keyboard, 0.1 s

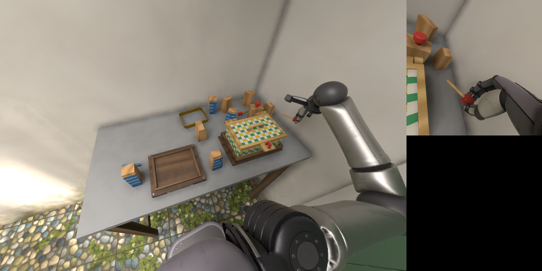R 392 396 404, -2 100 1, 63 0 78, 12, tips 13 27 104, 20 51 105, 5 52 105, -9 35 48. Base. Head -26 51. Camera 1337, 0 78 63, 100 0 0

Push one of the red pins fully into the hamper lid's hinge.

> a5 r2 w13 q7 x12
